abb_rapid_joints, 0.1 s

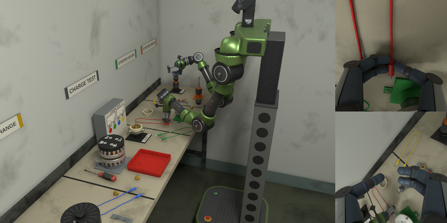R joints 25 9 133 49 -78 117, 581 -330 259, 71 -7 -70, -52 -72 -46, 25, tips 0 -22 130, 12 21 131, -12 21 131. L joints -28 17 91 33 -84 126, 517 -74 0, 1 0 -100, 9 -100 0, 7, tips 0 14 128, 12 -10 131, -12 -11 131. Torso joints 619. Base. Camera -120 1607 964, 32 -84 -44, -94 -35 -2
T_ROB_R: MoveAbsJ [25.3,8.6,133.4,49.5,-78.4,116.8], vmax, fine, tool0;
T_ROB_R: g_MoveTo 25.3;
T_ROB_R: Set_thumb [0.0,-21.9,129.7];
T_ROB_R: Set_index [11.5,20.5,130.7];
T_ROB_R: Set_middle [-11.5,20.5,130.7];
T_ROB_L: MoveAbsJ [-27.5,16.9,91.2,33.0,-84.4,126.1], vmax, fine, tool0;
T_ROB_L: g_MoveTo 7.0;
T_ROB_L: Set_thumb [0.0,13.6,128.4];
T_ROB_L: Set_index [11.5,-9.8,130.8];
T_ROB_L: Set_middle [-11.5,-11.2,130.6];
Set_torso [618.9];
Set_base [0.0,0.0,0.0];

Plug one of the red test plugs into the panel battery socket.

T_ROB_R: MoveAbsJ [25.3,8.7,133.3,49.4,-78.4,116.8], vmax, fine, tool0;
T_ROB_R: g_MoveTo 25.5;
T_ROB_R: Set_thumb [0.0,-22.1,129.8];
T_ROB_R: Set_index [11.5,20.8,130.7];
T_ROB_R: Set_middle [-11.5,20.8,130.7];
T_ROB_L: MoveAbsJ [-27.5,16.9,90.6,32.8,-84.2,125.9], vmax, fine, tool0;
T_ROB_L: g_MoveTo 0.0;
T_ROB_L: Set_thumb [0.0,2.6,122.4];
T_ROB_L: Set_index [11.5,-1.8,125.8];
T_ROB_L: Set_middle [-11.5,-3.0,125.8];
